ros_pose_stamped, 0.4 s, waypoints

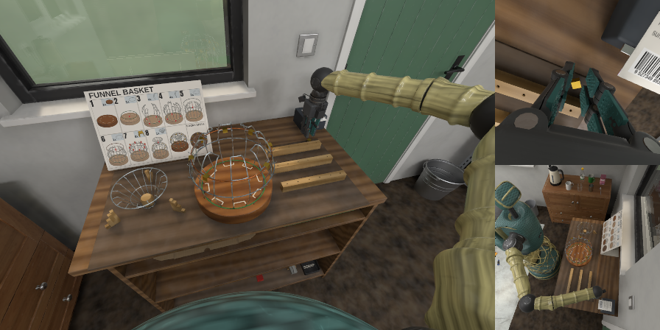R 857 -405 910, 4 1 -100, 20 -98 -1, 21. Base. Head -9 44. Camera 131 -14 1458, 71 -11 -70, -16 -99 0
pose: {position: {x: 0.8567, y: -0.4048, z: 0.9103}, orientation: {x: -0.994, y: -0.102, z: -0.022, w: 0.005}}
gripper: {position: 0.0214}
base: {forward: 0.0000, left: 0.0000, turn_left: 0.000}
head: {pan: -0.159, tilt: 0.774}

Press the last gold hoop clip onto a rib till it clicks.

pose: {position: {x: 0.8540, y: -0.4144, z: 0.9185}, orientation: {x: -0.986, y: 0.162, z: -0.043, w: -0.004}}
base: {forward: -0.0001, left: 0.0000, turn_left: 0.000}
